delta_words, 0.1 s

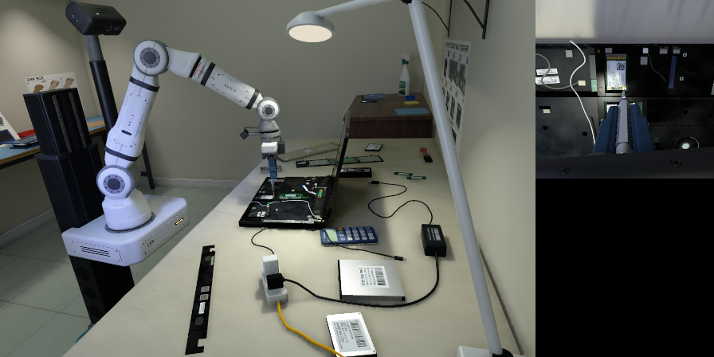R -17 412 1132, 0 100 0, 14 0 99, 11. Base. Camera 505, -3 35 94, 100 9 0

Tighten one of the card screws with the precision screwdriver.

R down 6 cw 2 close 11 B500500500
